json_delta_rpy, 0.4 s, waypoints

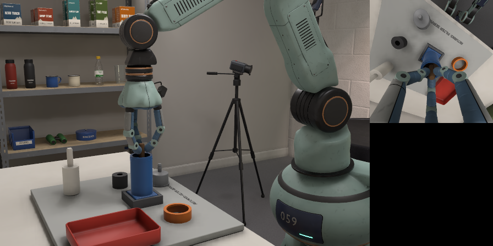R 435 -154 149, -1 0 -100, 14 99 0, 9, tips 0 -12 146, 11 6 146, -11 7 146. Base. Camera 891 564 367, -62 -76 -19, -78 63 0

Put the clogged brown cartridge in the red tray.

{"arm": {"position": {"x": 0.3, "y": -0.2, "z": 68.9}, "grip": 0.00, "thumb": {"thumb_x": 0.0, "thumb_y": 11.0, "thumb_z": -5.5}, "index": {"index_x": -14.0, "index_y": -8.0, "index_z": -8.5}, "middle": {"middle_x": 15.0, "middle_y": -9.5, "middle_z": -9.0}}}
